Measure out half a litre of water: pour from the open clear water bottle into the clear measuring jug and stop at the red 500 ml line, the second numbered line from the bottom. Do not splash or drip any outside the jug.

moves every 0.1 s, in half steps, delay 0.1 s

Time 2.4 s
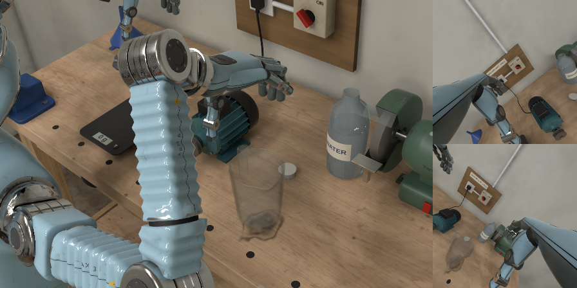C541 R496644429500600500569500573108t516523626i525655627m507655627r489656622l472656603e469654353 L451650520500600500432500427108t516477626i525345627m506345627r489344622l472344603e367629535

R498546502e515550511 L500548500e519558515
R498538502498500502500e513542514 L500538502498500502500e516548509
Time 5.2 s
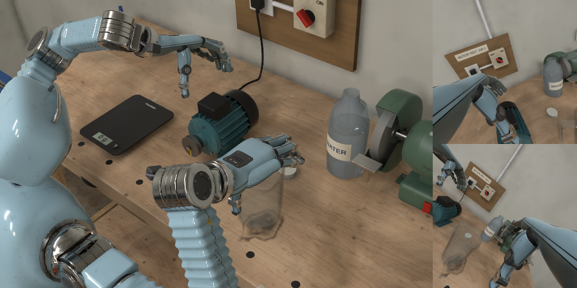C541 R502686432510598517566480573108t516523626i525655627m507655627r489656622l472656603e482712362 L479689522525593472429498430108t516477626i525345627m507345627r489344622l472344603e383678548

R522540510516498491500 L584528510474502473500
R522544510516498491500 L587530507476502474500
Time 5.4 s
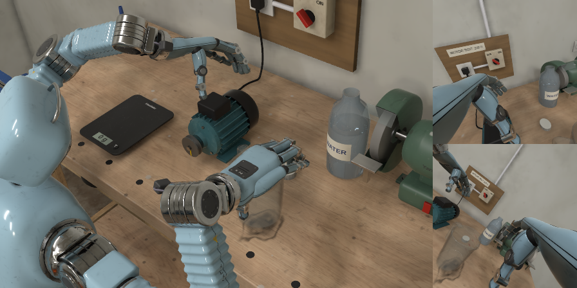C541 R505690434514596523564473572108t516523626i525655627m507655627r489656622l472656603e482720362 L488692522533587463428498431108t516477626i525345627m506345627r489344622l472344603e386684549

R522546510516496491500 L591532504476502474500
R522548510515498491500 L594534500479500478500
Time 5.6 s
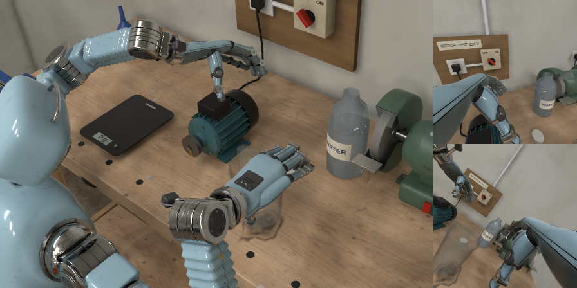C541 R507695435517594530562467571108t516523626i525655627m507655627r489656622l472656603e480730363 L498695523540580455427498432108t516477626i525345627m506345627r489344622l472344603e390691549

R522552510513498493500 L595536495482500479500
R520552510511498494500 L594536491482500481500
